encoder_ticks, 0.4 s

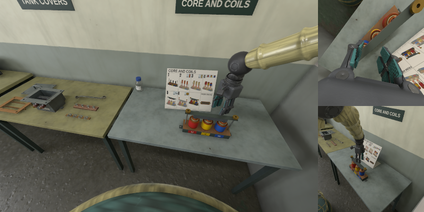R joints 148 30 25 119 -51 -53 106, 637 -212 204, 0 -1 -100, 87 49 0, 48. Torso joints 478. Base. Camera 132 14 643, 72 13 -68, 18 -98 0
3737,2390,2331,3397,1472,1450,3255,48,478,0,0,2048

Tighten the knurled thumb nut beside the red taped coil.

3679,2336,2430,3384,1467,1446,3157,48,477,0,0,2048
